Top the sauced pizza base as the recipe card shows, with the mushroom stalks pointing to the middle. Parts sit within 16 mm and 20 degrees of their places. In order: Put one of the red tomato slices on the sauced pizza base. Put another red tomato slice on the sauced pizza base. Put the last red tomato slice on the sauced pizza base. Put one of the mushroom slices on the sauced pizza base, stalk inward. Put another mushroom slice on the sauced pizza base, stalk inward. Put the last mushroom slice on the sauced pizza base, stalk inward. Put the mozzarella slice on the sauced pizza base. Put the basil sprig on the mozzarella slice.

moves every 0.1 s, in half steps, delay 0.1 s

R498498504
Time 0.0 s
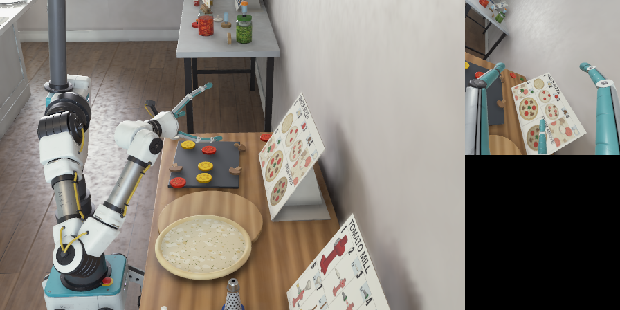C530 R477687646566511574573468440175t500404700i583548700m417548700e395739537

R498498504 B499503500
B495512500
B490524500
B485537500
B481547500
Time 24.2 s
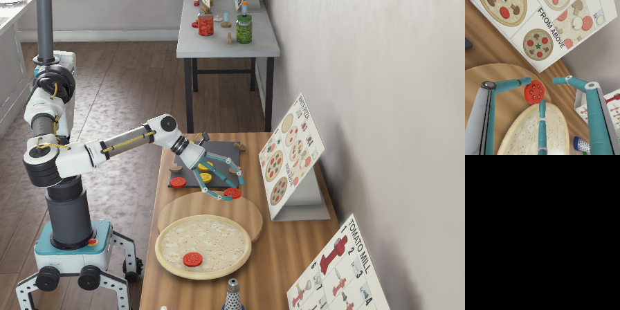C530 R501738611577561480508460409055t500466699i528516699m469518699e368693581

R487512364498518499500
R488528373500518500500m502497500
R492542384500516500500
R493554417500512500500
R494556447
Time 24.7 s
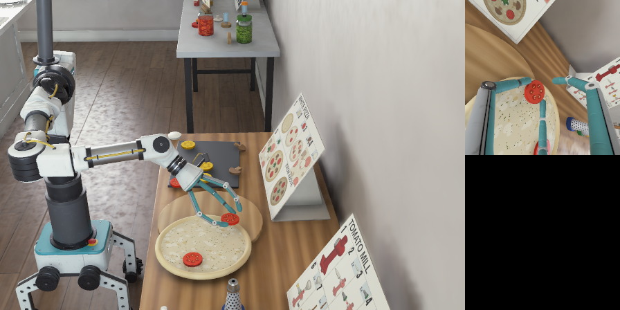C530 R499742582574561471496460408055t500466699i528516699m470518699e359688579

R495550475
R498538492m501497500
R498522499t500501500m501499500
Rt500499500m500501500
R499494502t500498500i501501500m499501500
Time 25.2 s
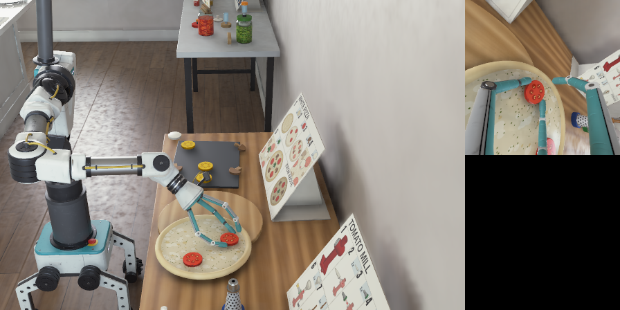C530 R499752574573561469494460408055t500466699i528516699m469518700e359690579

R502488501t500498500i502501500m498501500
R502488501t500497500i503502500m498501500
Rt500495500i507504500m495502500
Rt500493500i509505501m494503500
Rm496502500
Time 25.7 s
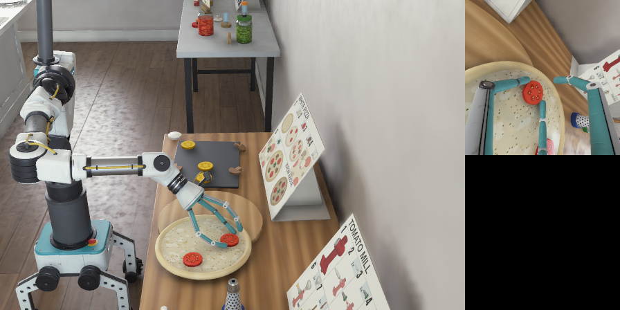C530 R499752574573561468494460408063t500461700i531518699m466520700e360690579

Rt500497500m498501500
Ri501501500
R498488504
R498474504
R493452510500498500500
R487430520500496500500
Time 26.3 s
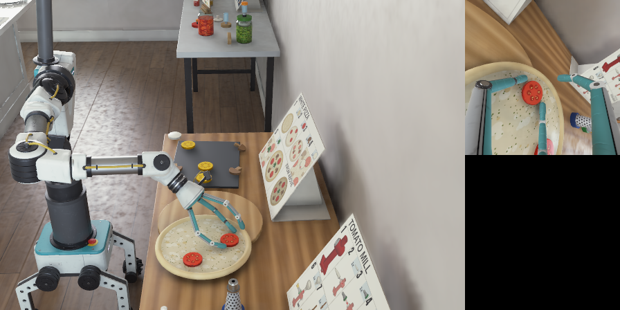C530 R499751574573561468494460409075t500456699i538522700m462522700e360690579

R474424545500488500500t500497500i502501500m498501500
R460432574501480503500
R447450599501474503500t500498500i502501500m498501500
R439470613501470503500
R437486618501468503500
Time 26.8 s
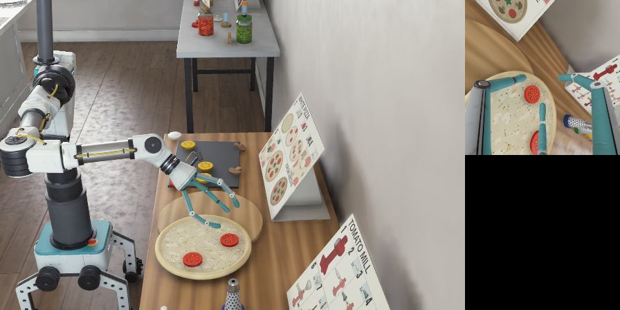C530 R494738585575561475502460408080t500453699i540523700m460523700e353683579

R436496620501466503500e456472501
R435498622502466505500e462474502
R437498623502466505500e467476503
R436498620502466505500e469476504
R437500621501466503500
